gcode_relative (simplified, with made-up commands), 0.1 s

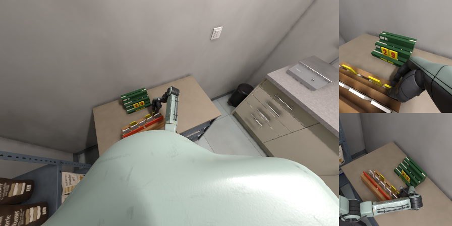R 586 -56 69, -36 41 -84, 92 27 -27, 0, tips 24 36 150, 27 56 144, 7 43 87, -12 40 81. Camera 93 -21 889, 46 -15 -87, -31 -95 0

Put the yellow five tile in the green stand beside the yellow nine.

G91 G1 X0.0 Y0.0 Z0.0 A0.0 B0.0 C0.0 S0.1
